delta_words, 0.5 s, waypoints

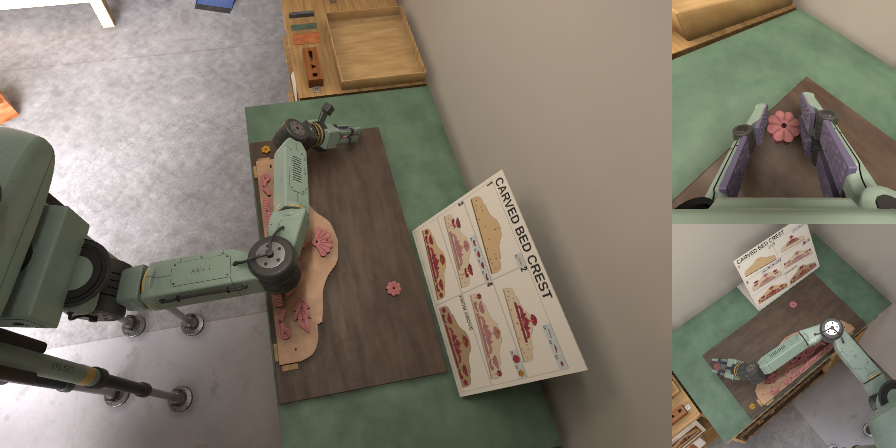R 66 967 785, 64 55 53, 73 -21 -65, 34. Base. Camera 1004, 3 90 44, 100 -3 0

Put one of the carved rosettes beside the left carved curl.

R left 2 up 20 near 1 ccw 1 close 34 B500500500
